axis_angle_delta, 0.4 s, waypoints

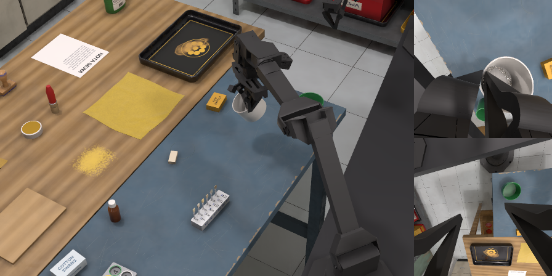R 311 -178 276, -1 -6 -100, -4 100 -6, 66. L 444 112 154, -7 7 -100, 71 -70 -10, 4. Camera -65 1333 1377, 33 -62 -71, -91 -42 -6

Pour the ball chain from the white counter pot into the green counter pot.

right position: 0.0 0.0 0.0; rotation: 0.77 -0.63 0.06 0.1
left position: -3.0 -2.7 1.5; rotation: -0.76 0.65 0.05 15.3; gripper: 0.0
